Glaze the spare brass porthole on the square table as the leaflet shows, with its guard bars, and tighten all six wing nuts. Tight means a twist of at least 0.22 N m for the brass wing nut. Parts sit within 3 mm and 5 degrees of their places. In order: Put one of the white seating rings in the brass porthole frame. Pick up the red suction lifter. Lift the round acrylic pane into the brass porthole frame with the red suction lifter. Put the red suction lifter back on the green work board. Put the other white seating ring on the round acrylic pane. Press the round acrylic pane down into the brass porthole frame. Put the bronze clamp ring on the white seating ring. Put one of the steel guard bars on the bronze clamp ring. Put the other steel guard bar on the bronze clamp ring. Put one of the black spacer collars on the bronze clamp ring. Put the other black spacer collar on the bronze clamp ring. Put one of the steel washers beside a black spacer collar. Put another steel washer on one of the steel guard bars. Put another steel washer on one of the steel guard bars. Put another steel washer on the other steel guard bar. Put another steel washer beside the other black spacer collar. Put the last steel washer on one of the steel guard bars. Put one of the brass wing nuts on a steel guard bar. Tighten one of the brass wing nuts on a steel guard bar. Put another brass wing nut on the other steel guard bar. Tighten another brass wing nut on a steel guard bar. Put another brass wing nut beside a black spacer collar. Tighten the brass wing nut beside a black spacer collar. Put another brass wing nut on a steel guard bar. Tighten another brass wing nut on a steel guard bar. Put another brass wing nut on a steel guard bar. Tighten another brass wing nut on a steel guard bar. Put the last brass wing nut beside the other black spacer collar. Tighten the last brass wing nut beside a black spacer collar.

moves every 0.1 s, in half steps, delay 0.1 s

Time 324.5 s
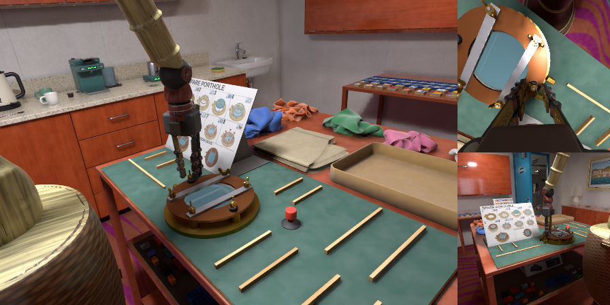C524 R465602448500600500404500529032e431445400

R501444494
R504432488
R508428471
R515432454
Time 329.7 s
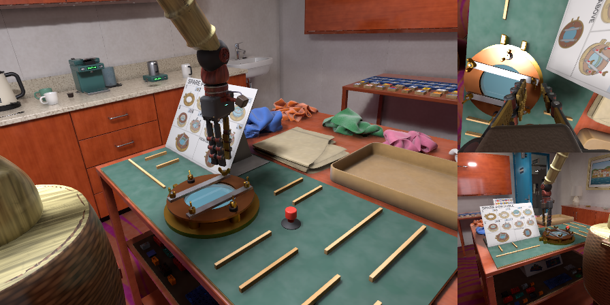C524 R490594452500600499554501584034e442447400

hold
hold
R499504497503492499500
R499512497503484499500
R499520497500480500500
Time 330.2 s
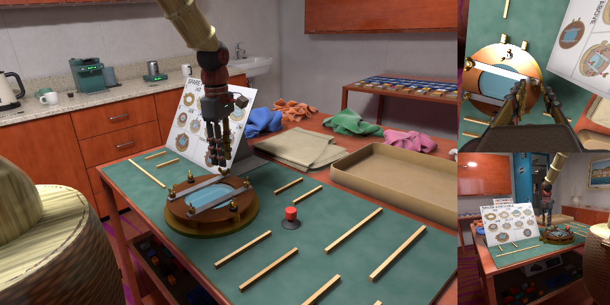C524 R490596452500600500550500587034e442448400

R499526497500478500500
R499528497502484501500
R499526497502490501500
R499518497
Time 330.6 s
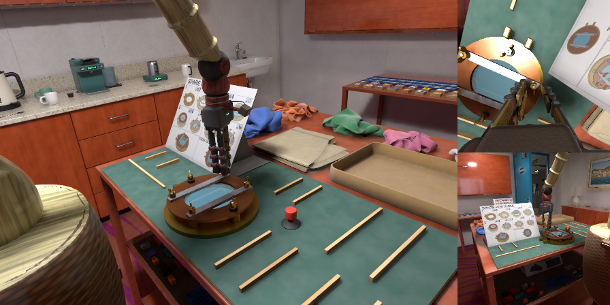C524 R490602452500600500539500592034e445451403

R499512497
R499504497501500498500
hold
hold
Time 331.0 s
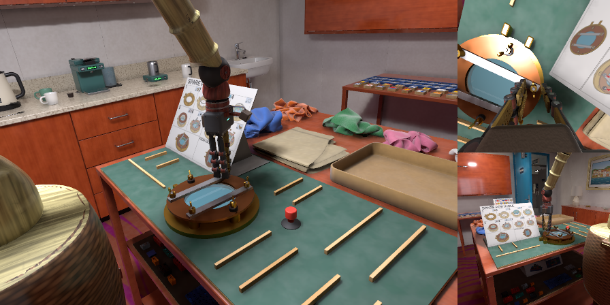C524 R490604452500600501538499593034e445452403

R499496497500500500466
hold
R499498497
hold
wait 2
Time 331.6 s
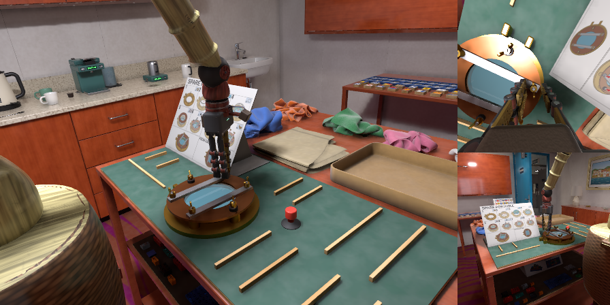C524 R490604452500600501538499593030e445452403

hold
hold
hold
hold
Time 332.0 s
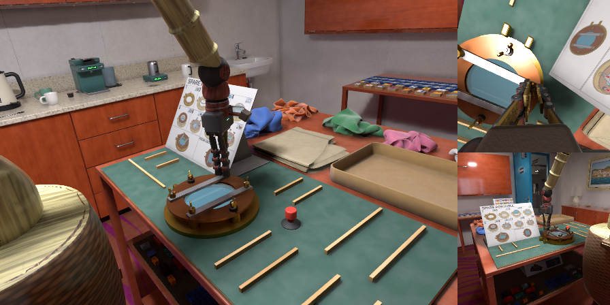C524 R490604452500600501538499593014e445452403

hold
hold
R500496496500548500500
R500496496500590500500
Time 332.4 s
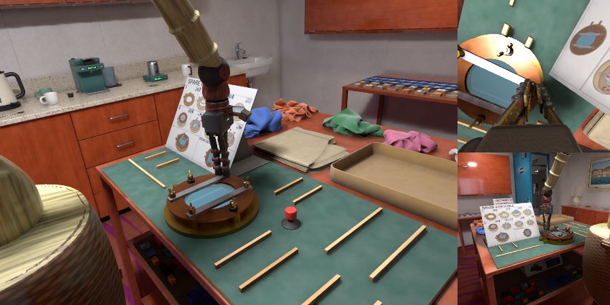C524 R490604452501600501542499591013e445452403

R498496495500568500500
hold
hold
hold
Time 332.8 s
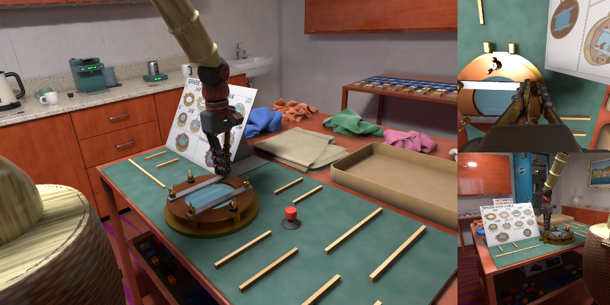C524 R490604452501600501573499568013e445452403

R500496496500550500500
R500496496500590500500
R499496497499568502500
R503496499499528502500
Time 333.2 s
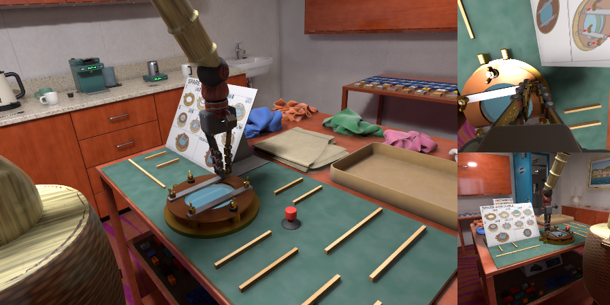C524 R490604452501600501593499536019e445452403

hold
hold
R504498497500504500511
hold
hold
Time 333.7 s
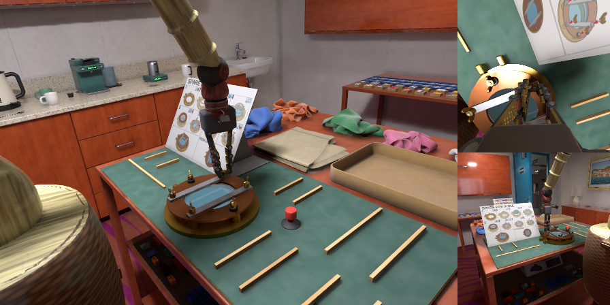C524 R490604452501600500595499532020e445452404

hold
R499496497
hold
hold
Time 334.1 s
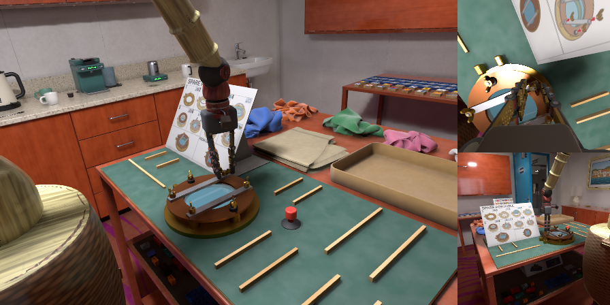C524 R490604452501600500595499530031e445452403

hold
hold
R501490498
R501482498
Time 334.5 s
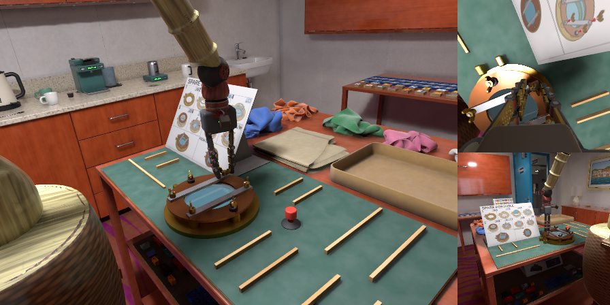C524 R490604452501600500595499530031e445452403

R499470497
R498458495500500500529
R499442493
R500432487
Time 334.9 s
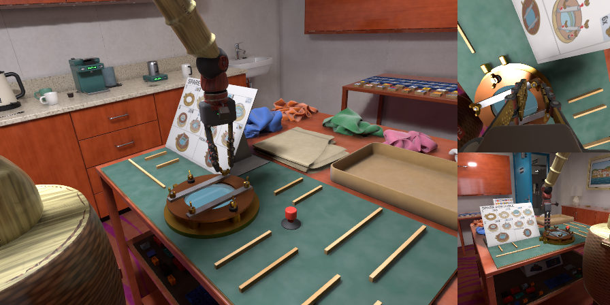C524 R490597452501600500595499530031e443449401

R499428470
R496432451
R494442429
R493450413
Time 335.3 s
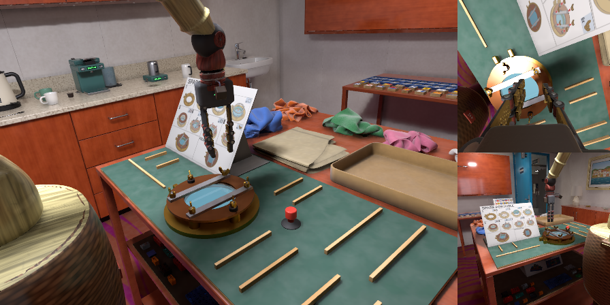C524 R489581442501600500595499530048e435438389

R492458402
R493462395
R492464393
R492464393
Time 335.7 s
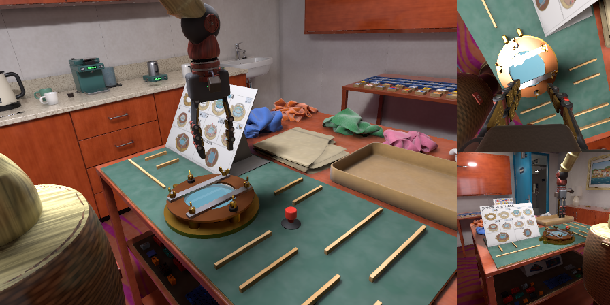C524 R487573420501600501595499530060e427431374

R491464394
R492466397
R494470407
R495474423
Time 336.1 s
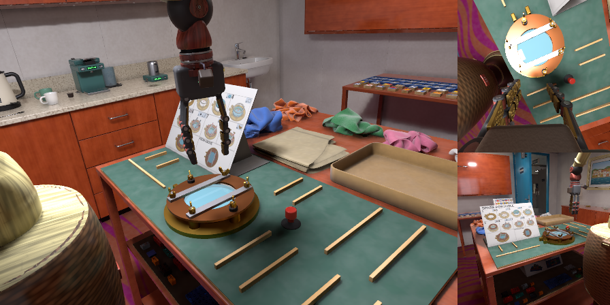C524 R485567399501600501595499530060e417426362

R497480445
R497486462
R498492481
hold
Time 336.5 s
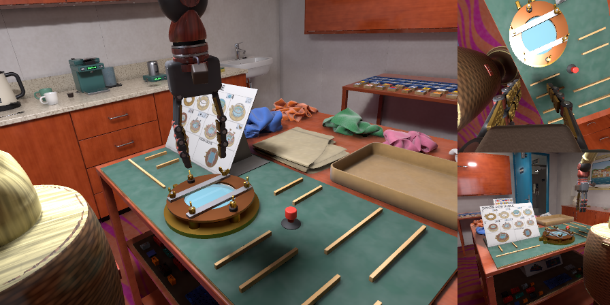C524 R485564390501600501595499530060e413425358

hold
hold
hold
hold
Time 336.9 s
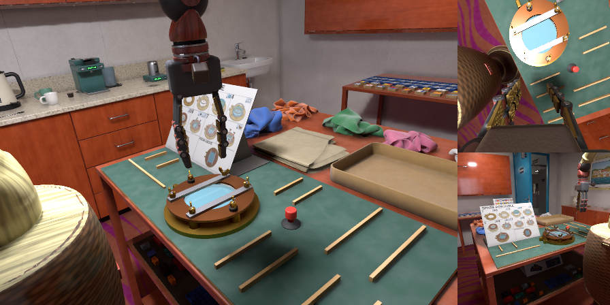C524 R485564391501600500595499530060e413425358

hold
hold
hold
hold
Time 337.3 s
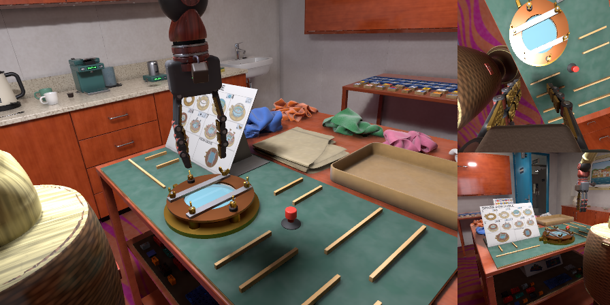C524 R485564391501600500595499530060e413425358

hold
hold
hold
hold
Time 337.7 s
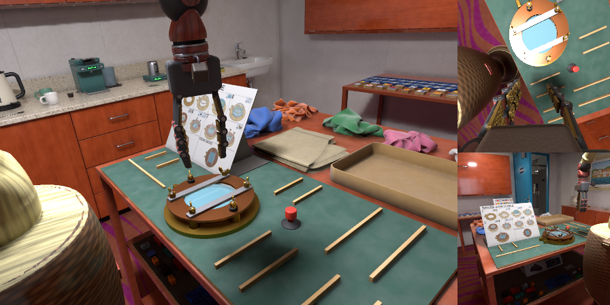C524 R485564391501600500595499530060e413425358

done
